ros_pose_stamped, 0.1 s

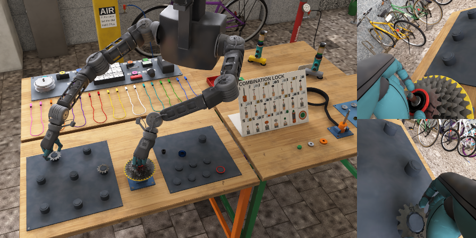R 734 -446 30, 1 0 -100, 99 -12 1, 36, tips 15 12 113, 15 82 114, 6 44 72, -10 40 64. L 689 12 110, 9 -6 -99, -100 0 -9, 23, tips 17 -20 107, 17 -72 108, 6 -44 63, -10 -43 56. Base. Camera 1618 552 1303, -71 -27 -65, -37 93 2
right_pose: {position: {x: 0.7339, y: -0.4460, z: 0.0305}, orientation: {x: 0.747, y: 0.665, z: 0.002, w: 0.004}}
right_gripper: {position: 0.0355}
right_thumb: {thumb_x: 0.0149, thumb_y: 0.0123, thumb_z: 0.1132}
right_index: {index_x: 0.0149, index_y: 0.0818, index_z: 0.1144}
right_middle: {middle_x: 0.0062, middle_y: 0.0438, middle_z: 0.0723}
right_ring: {ring_x: -0.0098, ring_y: 0.0403, ring_z: 0.0643}
left_pose: {position: {x: 0.6895, y: 0.0117, z: 0.1099}, orientation: {x: -0.707, y: 0.705, z: -0.054, w: 0.011}}
left_gripper: {position: 0.0231}
left_thumb: {thumb_x: 0.0168, thumb_y: -0.0200, thumb_z: 0.1068}
left_index: {index_x: 0.0166, index_y: -0.0717, index_z: 0.1079}
left_middle: {middle_x: 0.0064, middle_y: -0.0445, middle_z: 0.0630}
left_ring: {ring_x: -0.0098, ring_y: -0.0425, ring_z: 0.0564}
base: {forward: 0.0000, left: 0.0000, turn_left: 0.000}

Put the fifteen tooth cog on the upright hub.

right_pose: {position: {x: 0.7333, y: -0.4460, z: 0.0286}, orientation: {x: 0.747, y: 0.665, z: 0.001, w: 0.003}}
right_gripper: {position: 0.0205}
right_thumb: {thumb_x: 0.0155, thumb_y: 0.0174, thumb_z: 0.1129}
right_index: {index_x: 0.0157, index_y: 0.0765, index_z: 0.1135}
right_middle: {middle_x: 0.0062, middle_y: 0.0437, middle_z: 0.0695}
right_ring: {ring_x: -0.0098, ring_y: 0.0403, ring_z: 0.0615}
left_pose: {position: {x: 0.6893, y: 0.0118, z: 0.1098}, orientation: {x: -0.707, y: 0.706, z: -0.036, w: -0.010}}
left_gripper: {position: 0.0075}
left_thumb: {thumb_x: 0.0173, thumb_y: -0.0255, thumb_z: 0.1056}
left_index: {index_x: 0.0170, index_y: -0.0659, index_z: 0.1055}
left_ring: {ring_x: -0.0098, ring_y: -0.0426, ring_z: 0.0563}
